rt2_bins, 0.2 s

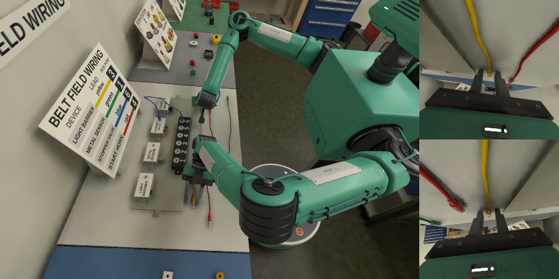R 584 -273 866, 10 -71 -70, 99 14 0, 26. L 586 257 866, 13 70 -70, -98 18 0, 26. Base. Camera 577 527 1591, -5 -61 -79, -100 -2 7

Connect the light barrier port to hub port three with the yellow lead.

0 128 126 128 128 128 128 195 128 127 128 128 128 128 196 128 128 128
